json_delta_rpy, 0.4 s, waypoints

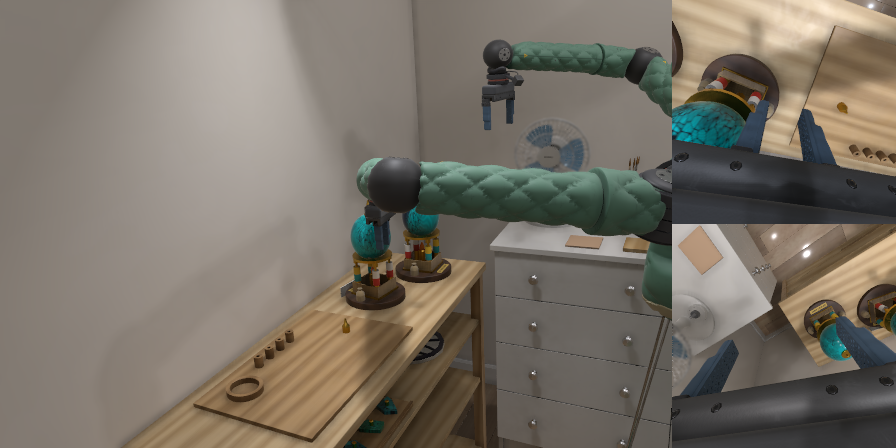R 726 -143 1329, 0 0 -100, 0 100 0, 110. L 825 310 1046, 0 0 -100, -34 94 0, 34. Base. Camera -373 1497 1644, 73 -62 -30, -67 -74 -9

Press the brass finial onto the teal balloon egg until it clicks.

{"right": {"position": {"x": -0.2, "y": 0.5, "z": 0.4}}, "left": {"position": {"x": -9.5, "y": 123.6, "z": -88.1}, "rotation": {"roll": -0.1, "pitch": 0.2, "yaw": 0.0}}}
